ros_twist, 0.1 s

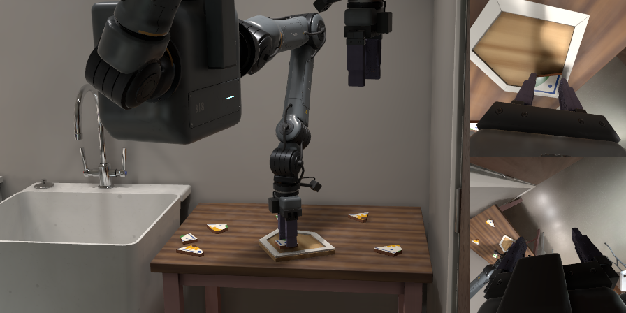R 392 9 1329, 0 0 -100, 0 -100 0, 94. L 69 412 845, 0 0 -100, 65 -76 0, 46. Base. Camera 771 -1309 1496, -43 87 -22, 90 43 -4

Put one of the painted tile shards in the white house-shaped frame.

right_twist: {linear: {x: 0.000, y: 0.000, z: 0.000}, angular: {x: 0.00, y: 0.00, z: 0.00}}
right_gripper: {position: 0.094}
left_twist: {linear: {x: -0.004, y: -0.010, z: -0.035}, angular: {x: 0.00, y: 0.00, z: 0.00}}
left_gripper: {position: 0.036}
cmd_vel: {linear: {x: 0.000, y: 0.000}, angular: {z: 0.00}}
